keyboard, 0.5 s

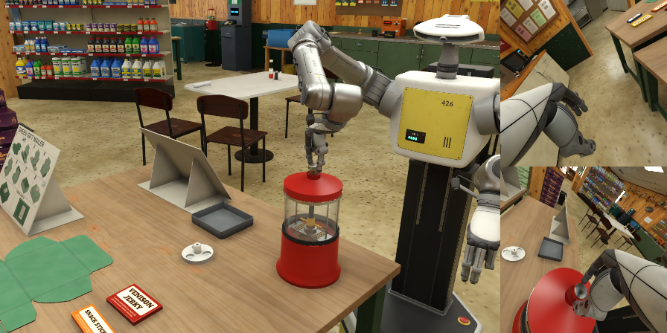R 180 440 1123, -1 100 0, -28 -1 96, 22, tips 14 24 134, 17 78 135, 7 47 80, -11 43 71. L 512 590 834, 0 100 0, 49 0 87, 56, tips 13 -15 134, 26 -87 135, 7 -87 135, -11 -43 72. Base. Camera 794, 0 37 93, 100 0 0

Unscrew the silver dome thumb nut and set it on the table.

R> d1 k1 e56
